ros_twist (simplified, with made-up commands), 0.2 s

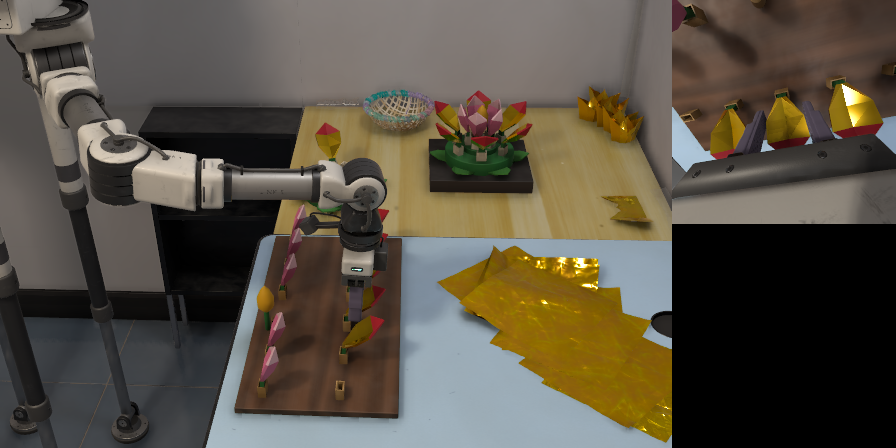R 803 -217 66, -6 -1 -100, -10 100 0, 50. Base. Camera 999 -1337 942, -17 83 -54, 98 18 -3

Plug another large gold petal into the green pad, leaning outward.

twist: {linear: {x: 0.000, y: 0.000, z: 0.000}, angular: {x: 0.00, y: 0.00, z: 0.00}}
gripper: {position: 0.048}
cmd_vel: {linear: {x: 0.000, y: 0.000}, angular: {z: 0.00}}
